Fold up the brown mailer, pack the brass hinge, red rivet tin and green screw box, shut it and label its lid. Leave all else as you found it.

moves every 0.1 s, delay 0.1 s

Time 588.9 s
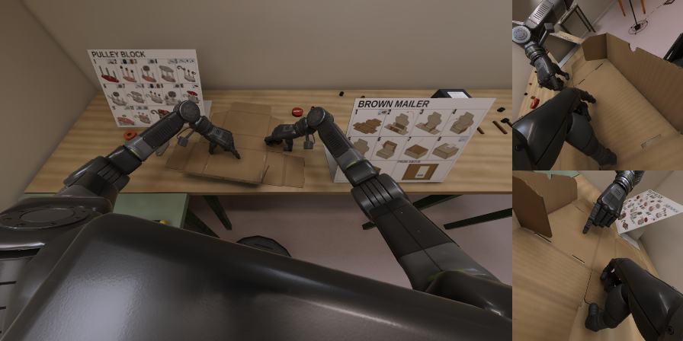C560 R524649369489599503404489526031t516514607i516577607m506544575r490540566l478539560e576598292 L469646358501600501402501519073t515514622i515397624m506456574r490460566l479461559e402597303 E514559

hold
Rt499503499
Rt499504499
hold
hold
Rt499504499
Rt498505499
hold
Rt498505498
hold
Rt498506498
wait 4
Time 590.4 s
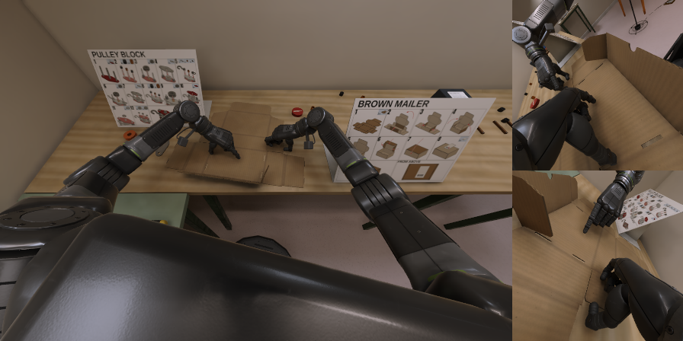C560 R525649369490599503404489526030t516516607i516577607m506544575r490540566l478539560e576598292 L469646358501600501402501519073t515514621i515397624m506456574r490460566l479461559e402597303 E514559

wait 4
R492505502500499502500
R492504501
R493502501
R494499501500500504500
R494494501502500510500
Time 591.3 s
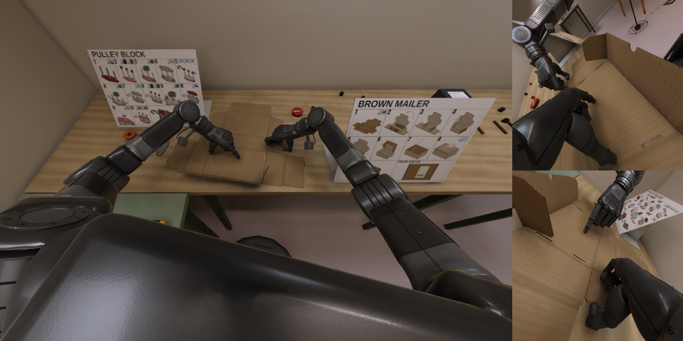C560 R525649369489599503404488525029t516517607i516577607m506544575r490540566l478539560e576598292 L469646358501600501402501519073t515514621i515397624m506456574r490460566l479461559e402597303 E514559

R494489501504500515500t498505498
R492484502
R489481503
R484479504
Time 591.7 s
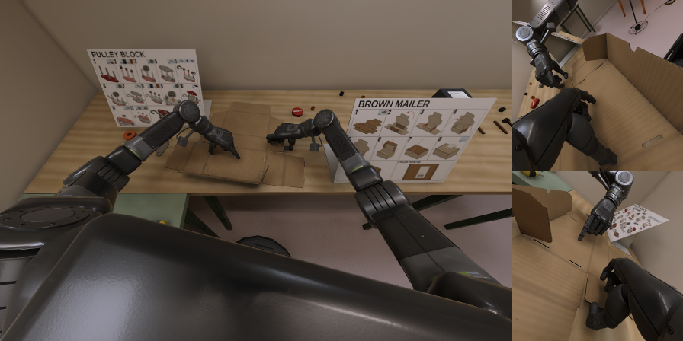C560 R524645369476597507407475525029t515517607i516577607m506544575r490540566l478539560e578601289 L469646358501600501402501519073t515514621i515397624m506456574r490460566l479461559e402597303 E514559

R480479504500499500500
R475481504499499498500t500505498 L499518497
R471485505498499497500
R467492505498500494500t500503499
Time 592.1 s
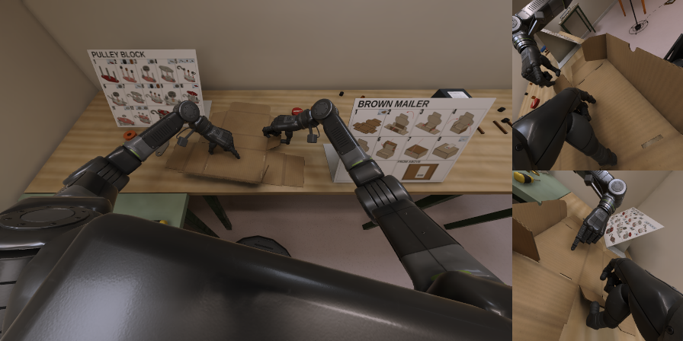C560 R519635370478597507406477525027t515519606i516577607m506544575r490540566l478539560e578598292 L469646358502600501402501519073t515515621i515397624m506456574r490460566l479461559e402597303 E514559

R466500506497500493500
R466508506497499492500t500499501e476487514
R469514506497499494500t501496502e477486513
R473518506498500496500t501493502e480489510
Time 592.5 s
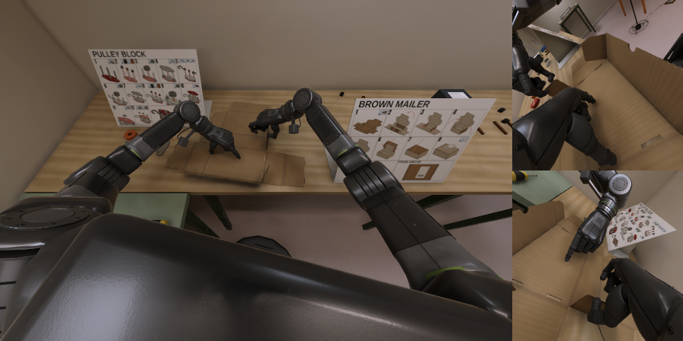C560 R507632372488599504404487525021t515525604i516577607m506544575r490540566l478539560e571593298 L470646358502600501402501519073t515514621i515397624m506456574r490460566l479461559e403597303 E514559

R477520505t501491502e481492507 Li503512503
R477516505t501495501e481492506
R480519504t500496501e480493505
R484523504e480494503
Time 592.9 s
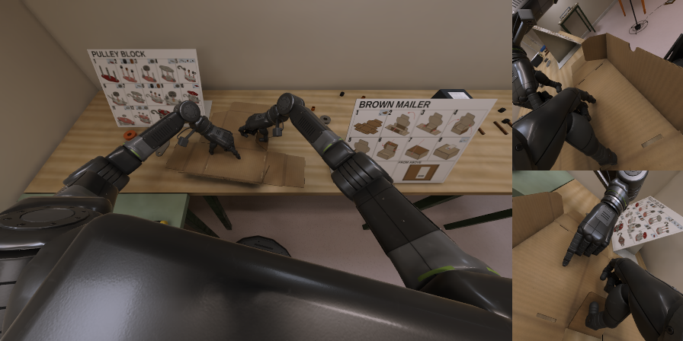C560 R497640373490599503404490525030t516516607i516577607m506544575r490540566l478539560e562588300 L470646357501600501402501519073t515514622i515397624m506456574r490460566l479461559e403597303 E514559

R489521503e482496502
R496513503e490498501
Rt500500499
Rt500501499
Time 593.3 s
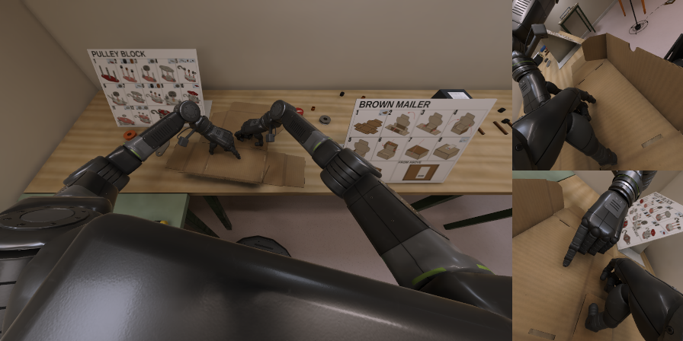C560 R494646373490599503404490525032t516514607i516577607m506544575r490540566l478539560e556586302 L470646357501600501402501519073t515514622i515397624m506456574r490460566l479461559e403597303 E514559

hold
Rt500501499
hold
hold
hold
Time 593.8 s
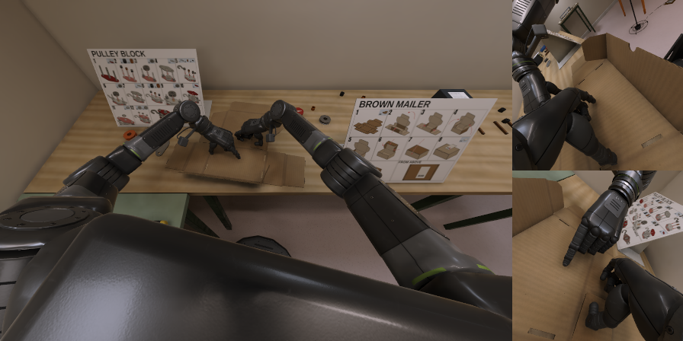C560 R494646374490599503404489525029t516516607i516577607m506544575r490540566l478539560e556586302 L470646357501600501402501519073t515514622i515397624m506456574r490460566l479461559e403597303 E514559

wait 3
R501496502t499500500 Li503512503
R502476502e515489505 L499517497
R504456500e530480508
R515451489
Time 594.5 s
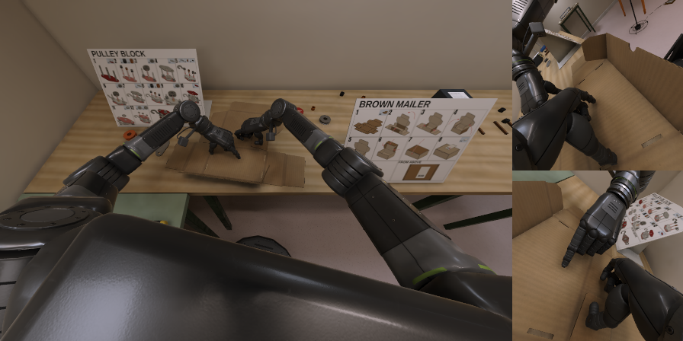C560 R494643374490599503404489525029t516517607i516577607m506544575r490540566l478539560e558585302 L470646357501600501402501519073t515514622i515397624m506456574r490460566l479461559e403597303 E514559

R529460475t501500500
R544475463
R552486456500500501500
R556493453 Li502512503
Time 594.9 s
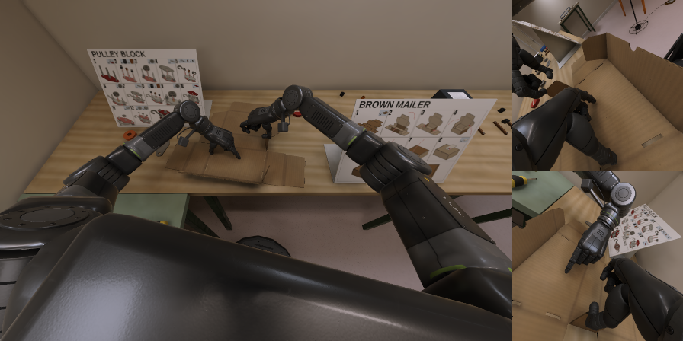C560 R503627365490599504404489525029t516516607i516577607m506544575r490540566l478539560e581582300 L470646357501600501402501519073t516514622i516396624m506456574r490460566l479461559e403597303 E514559

R556493452e565503459
R555493453499499501500e558498457
R555496453e554497452
R552506456e546499450
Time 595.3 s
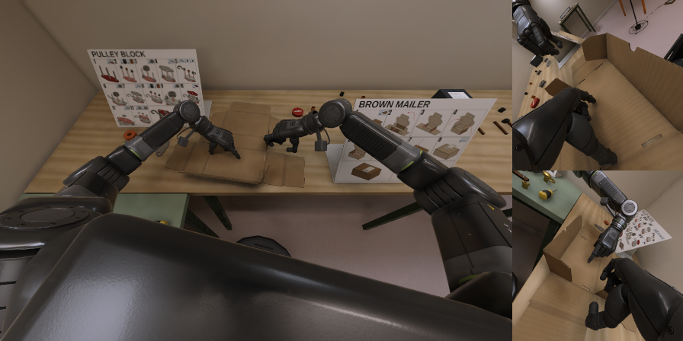C560 R525623346489599504404488525029t516516607i516577607m506544575r490540566l478539560e607583284 L470646358501600501402501519073t516514622i516396624m506456574r490460566l479461559e403597303 E514559

R548520460
R531542475
R515558489
R503557499
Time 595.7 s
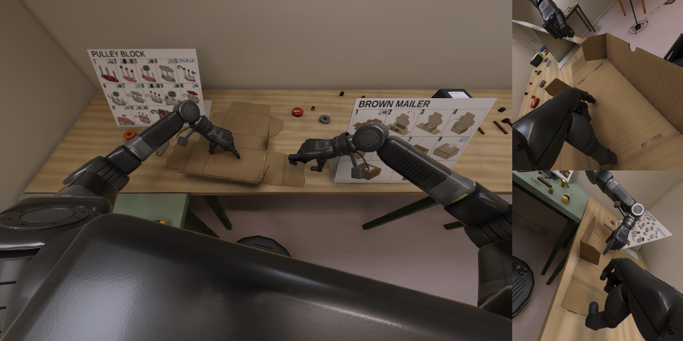C560 R543630330488599504404488525029t516516607i516577607m506544575r490540566l478539560e621584266 L469646358501600501402501519073t515514622i515397624m506456574r490460566l479461559e402597303 E514559

R500543502
R499526502500500500500
R499515502
R497506502
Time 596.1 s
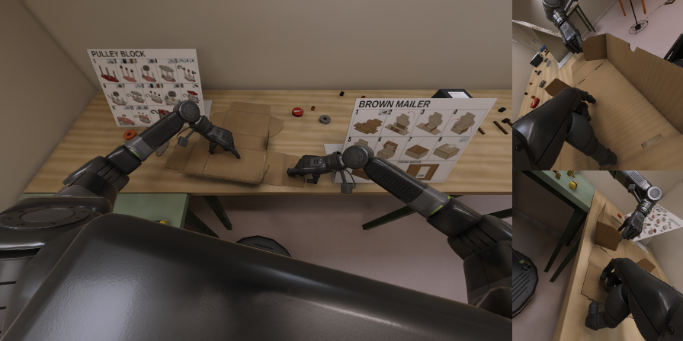C560 R544649329488599503404488525029t516516607i516577607m506544575r490540566l478539560e618592264 L470646357501600501402501519073t515514622i515397624m506456574r490460566l479461559e403597303 E514559

R496505502
R494505502t499500500
R493504502
R492504502
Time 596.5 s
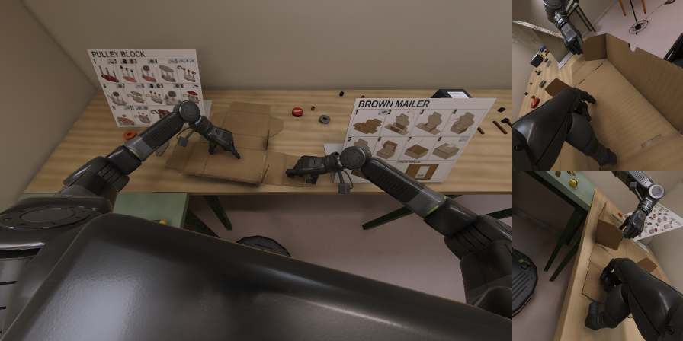C560 R543649330489599504404488525029t516516607i516577607m506544575r490540566l478539560e617592265 L470646358501600501402501519073t515514622i515397624m506456574r490460566l479461559e402597303 E514559

R493504502
R495502502
R495500501500500503500
R496494501503499514500t500502500
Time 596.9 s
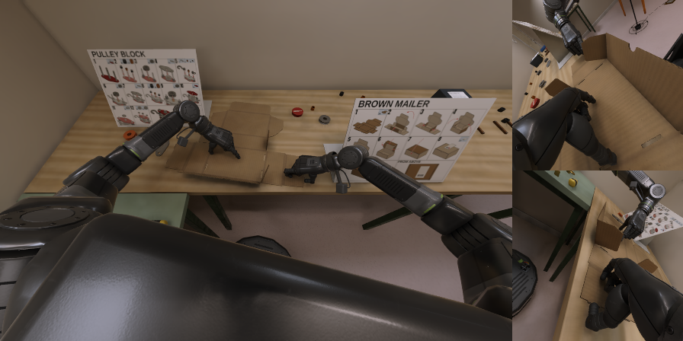C560 R541649331489599503404489525031t516515607i516577607m506544575r490540566l478539560e616593265 L469646358502600501402501519073t515514621i515397624m506456574r490460566l479461559e402597303 E514559

R497488500505499523500
R496482501505500519500e504506483
R493478502t501504498
R489472503t501505497
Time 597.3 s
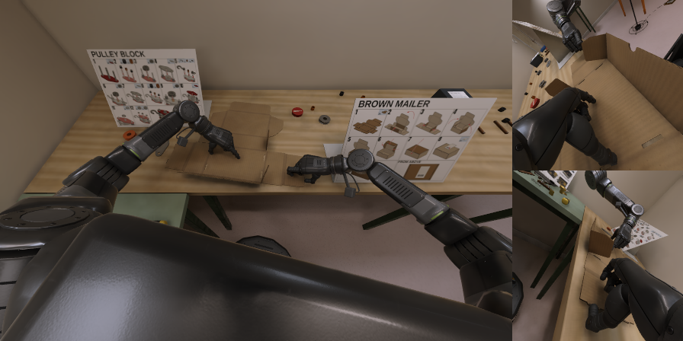C560 R541645330469595508408468524032t515514608i516577607m506544575r490540566l478539560e618595259 L469646358502600501402501519073t515515621i515397624m506456574r490460566l479461559e402597303 E514559

R485469503499500501500
R482465504499503501500t500505498
R479465505499506500500
R476466507499507497500
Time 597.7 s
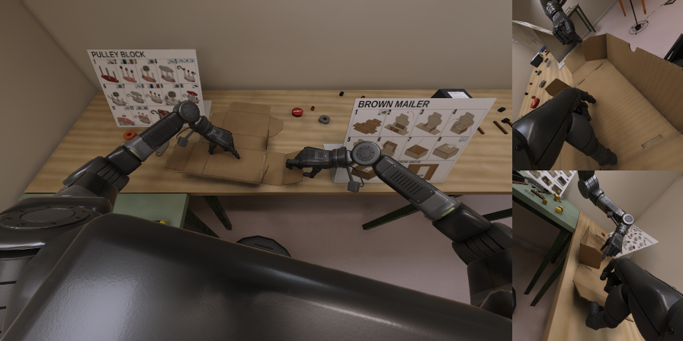C560 R537634331467594509409466525028t516518606i516577607m506544575r490540566l478539560e619592261 L469646358502600501402501519073t515515621i515397624m506456574r490460566l479461559e402597303 E514559

R473466508498508495500t500498500
R469468509497509493500t500497501 Li503512503
R465472510497509493500
R461477511497509493500
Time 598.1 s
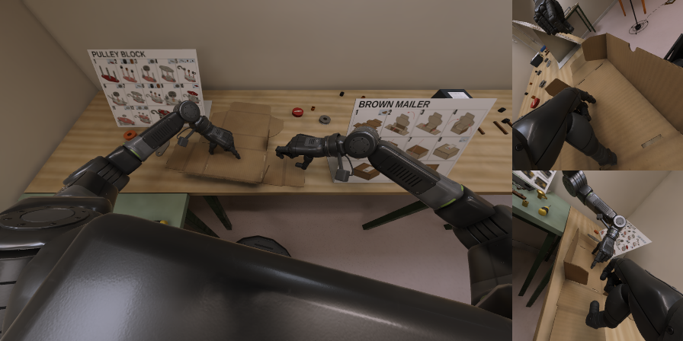C560 R527621333474596510411472535028t516518606i516577607m506544575r490540566l478539560e618586270 L470646358501600501402501519073t515514622i515397624m506456574r490460566l479461559e403597303 E514559

R458482510496508493500
R457488511496507493500e465491540
R456494511496506493500
R460499509497503495500
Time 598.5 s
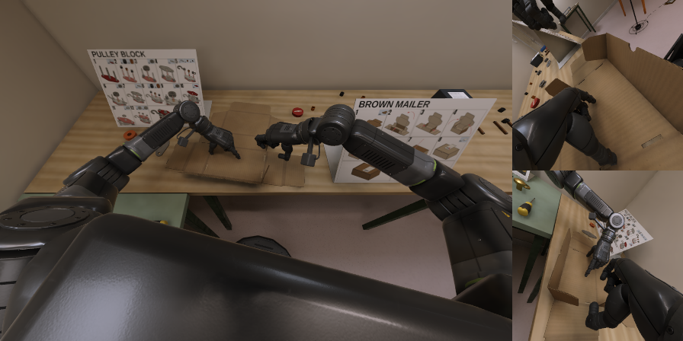C560 R512613337485599508413483546029t516517607i516577607m506544575r490540566l478539560e607583285 L470646358501600501402501519073t515514622i515397624m506456574r490460566l479461559e403597303 E514559

R467502507498501497500
R482503505
R493502503
hold
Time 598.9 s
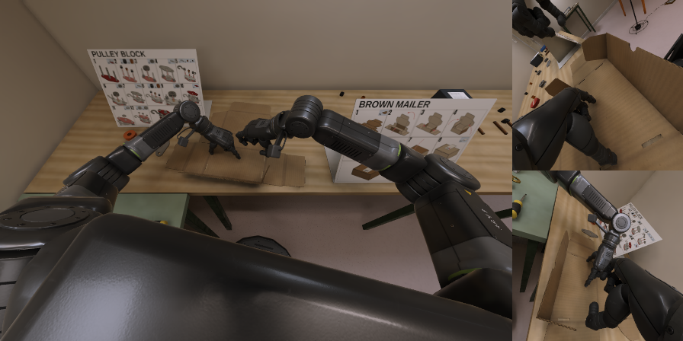C560 R499613339491599505413490549029t516517607i516577607m506544575r490540566l478539560e595582294 L470646357501600501402501519073t515514622i515397624m506456574r490460566l479461559e403597303 E514559

hold
R501500501
hold
hold
hold
hold
hold
hold
hold
hold
hold
hold
hold
Li502512503
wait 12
R523509497500497500500
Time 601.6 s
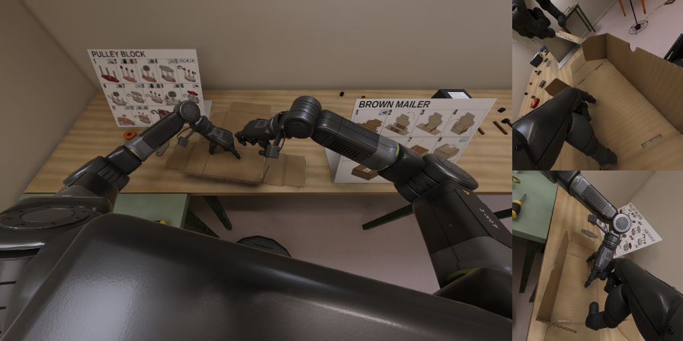C560 R498613339491599505413489549029t516517607i516577607m506544575r490540566l478539560e595582294 L470646358501600501402501519073t515514622i515397624m506456574r490460566l479461559e403597303 E514559

R545517492500493500500
R559523489500491501500
R559522489500490501500
R558523490500490501500
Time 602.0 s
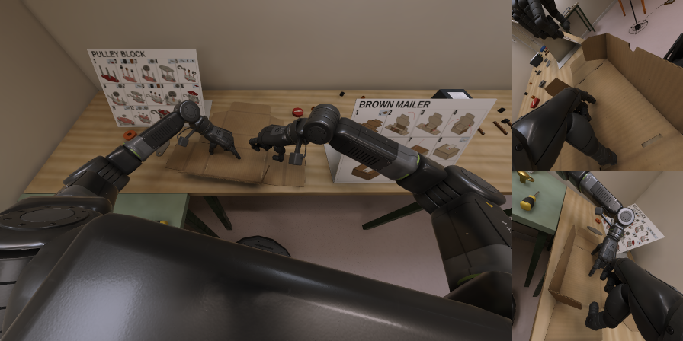C560 R512619336490599505410489542029t516517607i516577607m506544575r490540566l478539560e606583286 L470646357501600501402501519073t515514622i515396624m506456574r490460566l479461559e403597303 E514559

R556523490500491500500
R554526491500491500500
R549529492500492500500
R535537495499494500500
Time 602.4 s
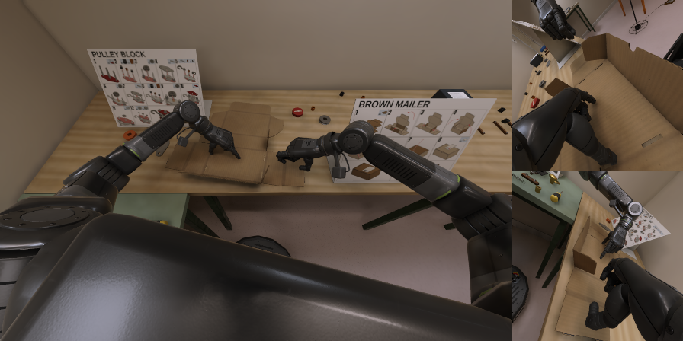C560 R537630331488599504405488529029t516517607i516577607m506544575r490540566l478539560e621584268 L470646358501600501402501519073t515514622i515397624m506456574r490460566l479461559e403597303 E514559

R518543498499497500500e500511489
R505542500
R501534501
R498523501
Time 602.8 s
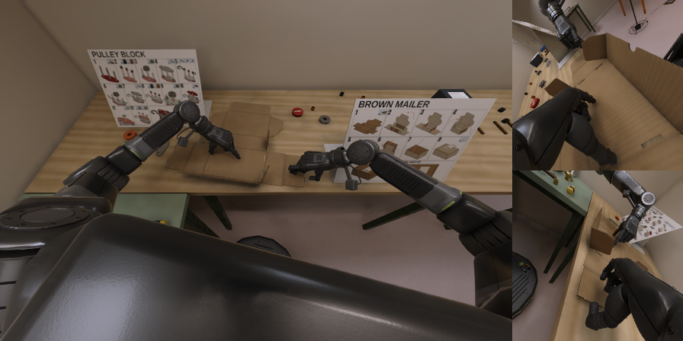C560 R545644330488599503404487525029t516517607i516577607m506544575r490540566l478539560e620588265 L470646358501600501402501519073t515514622i515397624m506456574r490460566l479461559e402597303 E514559

R497514502
R497506502
R496505502 Li503512503
R494504502
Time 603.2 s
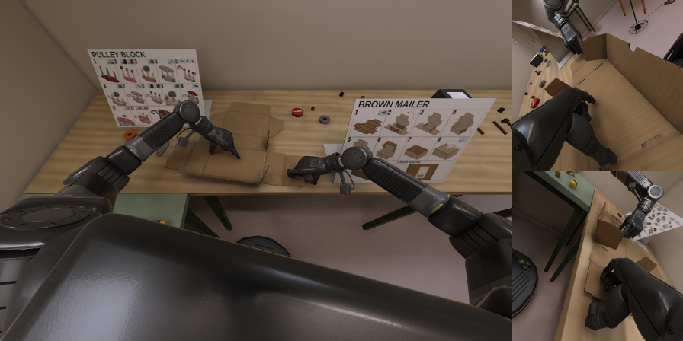C560 R544650330488599503404488525029t516516607i516577607m506544575r490540566l478539560e619590265 L470646358501600501402501519073t515514622i515397624m506456574r490460566l479461559e403597303 E514559

R493504502
R492504502
R492504502
R493504502
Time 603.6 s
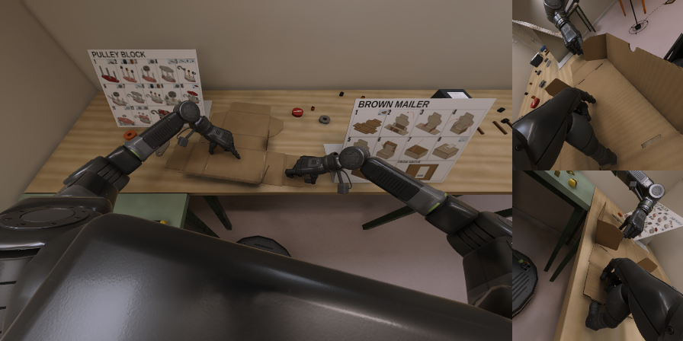C560 R542650330489599503404488525029t516516607i516577607m506544575r490540566l478539560e618591266 L470646358501600501402501519073t515514622i515397624m506456574r490460566l479461559e403597303 E514559

hold
hold
Rt500502500
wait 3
Rt500503499
hold
hold
Rt500503499
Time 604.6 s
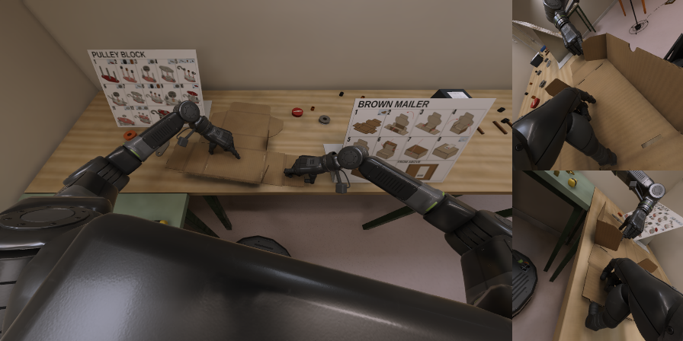C560 R542649331489599503404489525030t516516607i516577607m506544575r490540566l478539560e617591267 L469646358501600501402501519073t515514621i515397624m506456574r490460566l479461559e402597303 E514559

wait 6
Li504512503
hold
hold
hold
hold
hold
Li503512503
hold
hold
hold
hold
Rt499503499
hold
R495503501500499501500
R496502502
R496499502501499505500
R496495502502499513500
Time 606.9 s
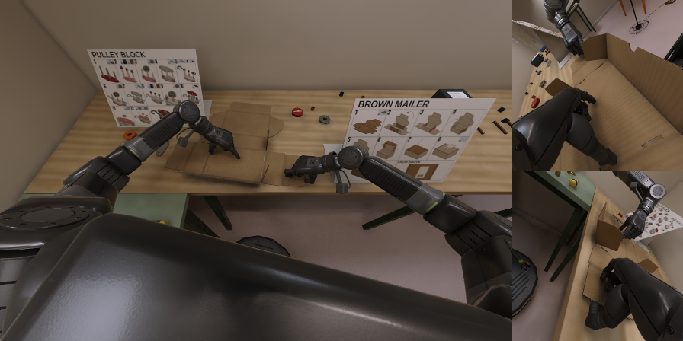C560 R542650331489599503404488525029t516517607i516577607m506544575r490540566l478539560e617591266 L469646358502600501402501519073t515515621i516397624m506456574r490460566l479461559e402597303 E514559

R497492502504500518500t499502500
R497490502505500518500 Li502512503
R497489502504500514500t500501500
R498489502502500508500t501499500
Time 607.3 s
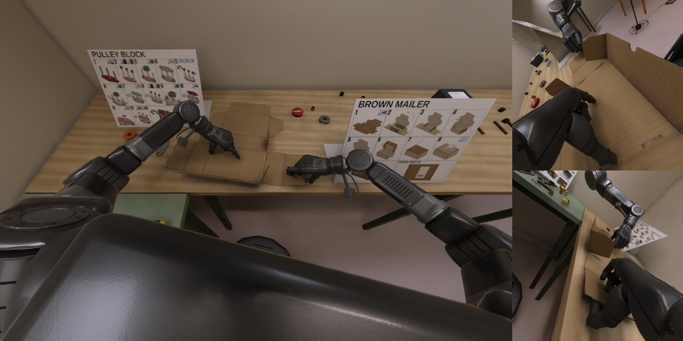C560 R541646330468594509409466523028t515518607i516577607m506544575r490540566l478539560e618595260 L470646358502600501402501519073t515514622i515397624m506456574r490460566l479461559e402597303 E514559

R497489502
R496487502
R497488502t500499500
R499493502
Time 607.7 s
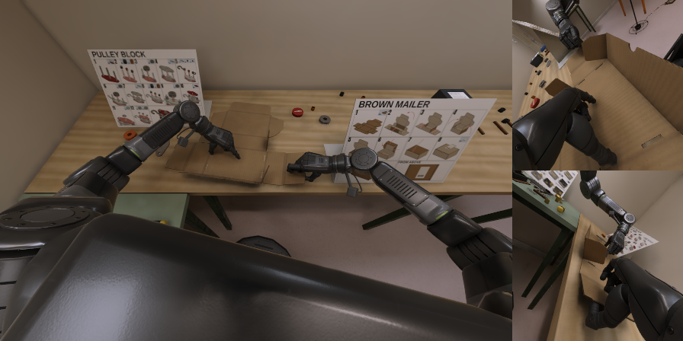C560 R540641331463592510410462522029t516517607i516577607m506544575r490540566l478539560e618595259 L470646358501600501402501519073t515514622i515397624m506456574r490460566l479461559e402597303 E514559

Rt500499500
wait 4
R499500502
hold
R499500502
R499500502
hold
Rt499501500
hold
